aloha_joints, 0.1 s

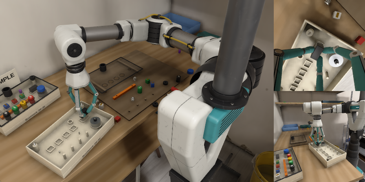R joints 86 18 -80 94 -97 98 63, 472 55 65, 0 0 -100, -98 -21 0, 18, tips 0 -19 199, 12 7 199, -11 7 199. Torso joints 318. Base. Camera -127 376 711, 54 -55 -64, -71 -70 0
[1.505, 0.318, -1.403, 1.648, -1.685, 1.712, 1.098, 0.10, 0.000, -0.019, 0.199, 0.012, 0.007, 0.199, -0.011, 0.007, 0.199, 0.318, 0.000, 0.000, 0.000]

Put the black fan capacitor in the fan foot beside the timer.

[1.497, 0.311, -1.408, 1.641, -1.694, 1.704, 1.090, 0.02, 0.000, -0.012, 0.197, 0.010, 0.002, 0.198, -0.009, 0.002, 0.198, 0.318, 0.000, 0.000, 0.000]
